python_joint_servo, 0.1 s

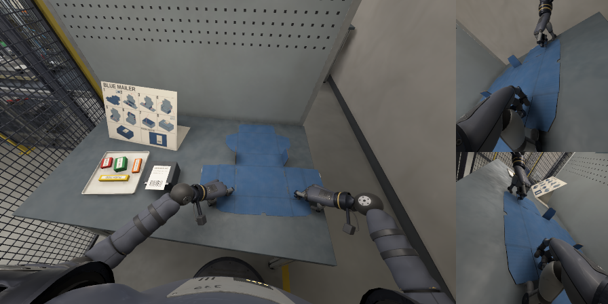R joints -10 38 1 97 81 -62 -68, 414 -296 4, 10 15 -98, 51 84 18, 32, tips 13 14 108, 16 78 107, 6 43 74, -10 40 66, -21 39 59. L joints 4 29 -38 108 39 -47 -20, 407 52 3, 10 -15 -98, -55 82 -18, 31, tips 13 -14 107, 16 -78 108, 6 -43 75, -10 -40 66, -21 -39 60. Torso joints 824. Base. Head 4 51. Camera 125 6 680, 63 5 -78, 8 -100 0
right.servo_j([-0.170, 0.663, 0.011, 1.688, 1.405, -1.075, -1.185])
right.gripper.move(0.032)
right.move_thumb(0.013, 0.014, 0.108)
right.move_index(0.016, 0.078, 0.107)
right.move_middle(0.006, 0.043, 0.074)
right.move_ring(-0.010, 0.040, 0.066)
right.move_little(-0.021, 0.039, 0.059)
left.servo_j([0.065, 0.505, -0.661, 1.890, 0.689, -0.821, -0.351])
left.gripper.move(0.031)
left.move_thumb(0.013, -0.014, 0.107)
left.move_index(0.016, -0.078, 0.108)
left.move_middle(0.006, -0.043, 0.075)
left.move_ring(-0.010, -0.040, 0.066)
left.move_little(-0.021, -0.039, 0.060)
torso.move(0.824)
base.move(0.000, 0.000, 0.000)
head.move(0.076, 0.889)

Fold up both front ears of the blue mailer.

right.servo_j([-0.177, 0.669, 0.019, 1.720, 1.413, -1.080, -1.158])
right.gripper.move(0.029)
right.move_thumb(0.017, 0.017, 0.107)
right.move_index(0.016, 0.077, 0.108)
right.move_little(-0.021, 0.039, 0.060)
left.servo_j([0.065, 0.499, -0.658, 1.916, 0.680, -0.834, -0.331])
left.gripper.move(0.029)
left.move_thumb(0.018, -0.017, 0.107)
left.move_index(0.015, -0.078, 0.108)
left.move_middle(0.006, -0.044, 0.075)
